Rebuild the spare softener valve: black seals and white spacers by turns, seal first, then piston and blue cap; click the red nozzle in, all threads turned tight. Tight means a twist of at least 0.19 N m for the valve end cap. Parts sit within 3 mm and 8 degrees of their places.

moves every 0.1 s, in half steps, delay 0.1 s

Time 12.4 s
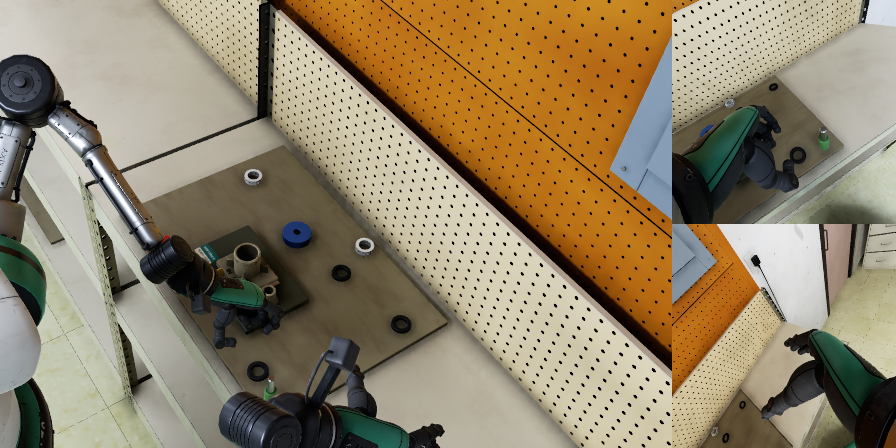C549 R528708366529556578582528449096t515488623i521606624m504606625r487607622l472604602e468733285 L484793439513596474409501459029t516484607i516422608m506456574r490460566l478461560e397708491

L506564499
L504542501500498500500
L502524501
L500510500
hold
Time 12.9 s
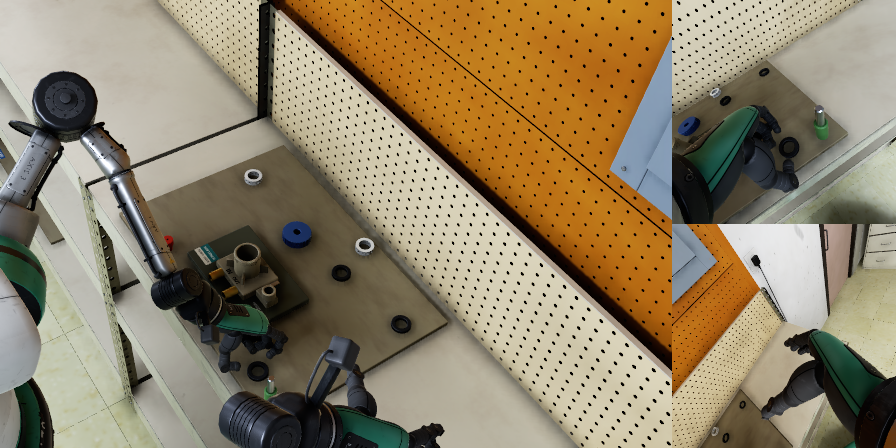C549 R528708366529556578582528450096t515488623i521606624m504606625r487607622l472604602e468733285 L485808438511596475409500459029t516484607i516422608m506456574r490460566l478461560e408714492

hold
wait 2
L502500501
L506502502
L509504502
L512504502
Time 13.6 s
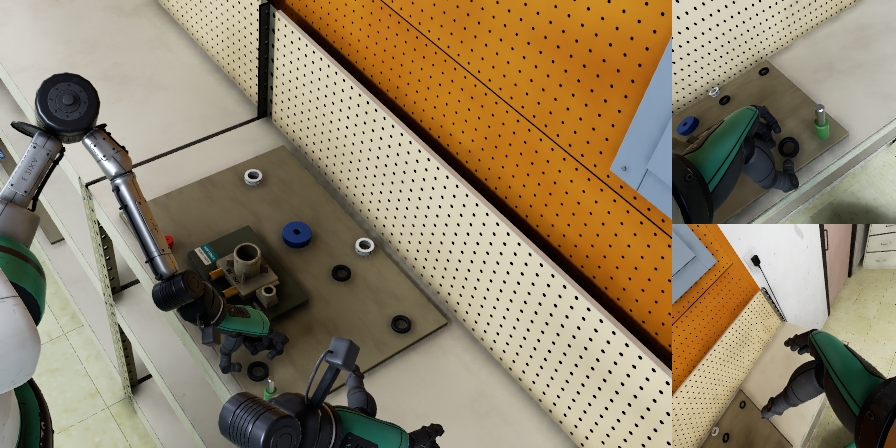C549 R528708366529556578582528450096t515488623i521606624m504606625r487607622l472604602e468733285 L486809438511596475409500459029t516484607i516422608m506456574r490460566l478461560e409715492

L509504502
L504508501
L500510500
L500510500
L500510500
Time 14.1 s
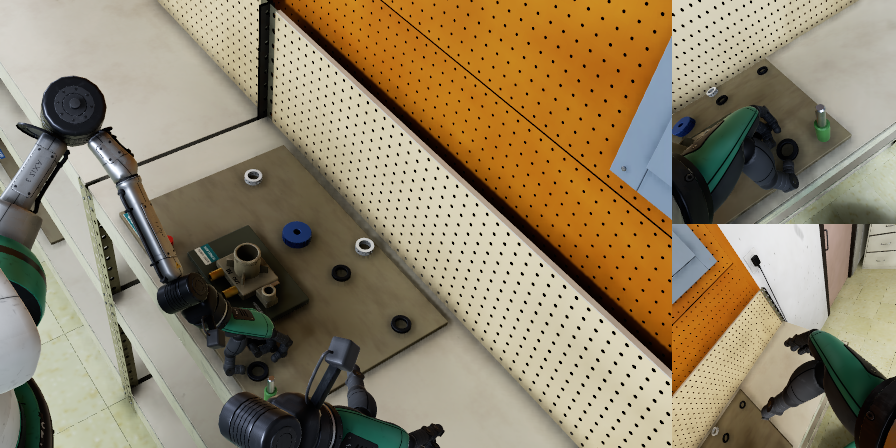C549 R528708366529556578582528450096t515488623i521606624m504606625r487607622l472604602e468733285 L487811438511596475409500459029t516484607i516422608m506456574r490460566l478461560e411716492

L500512500
L500512500
L499510502
L499510502
L500510500
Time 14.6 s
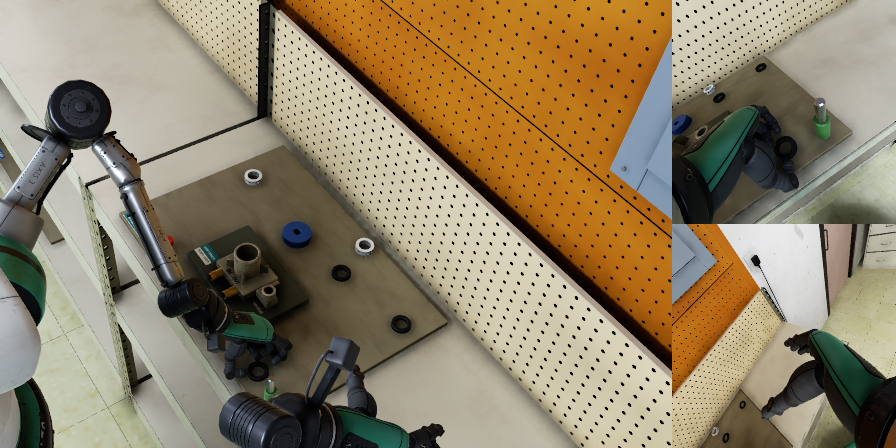C549 R528708366529556578582528450096t515488623i521606624m504606625r487607622l472604602e468733285 L487814439511596475409500459029t516484607i516422608m506456574r490460566l478461560e412718492

L500510500
L500510500
L500500500
hold
hold
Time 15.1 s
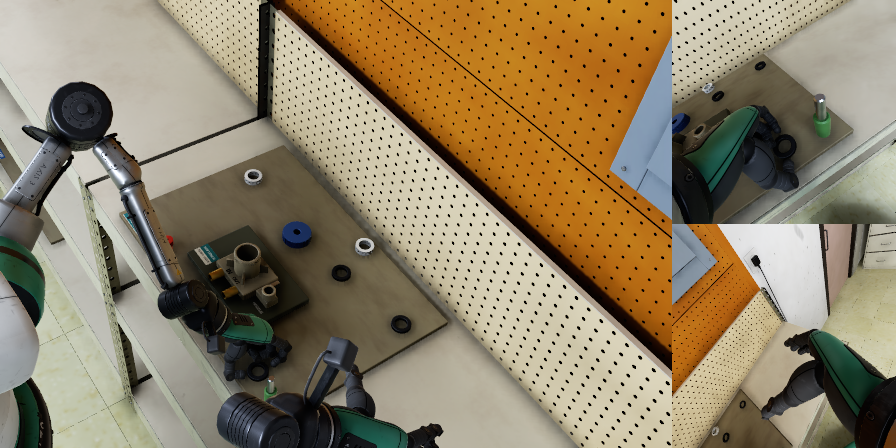C549 R528708366529556578582528450096t515488623i521606624m504606625r487607622l472604602e468733285 L487815439511596475409500459029t516484607i516422608m506456574r490460566l478461560e413719492

hold
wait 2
L500496500
hold
L500496500
hold
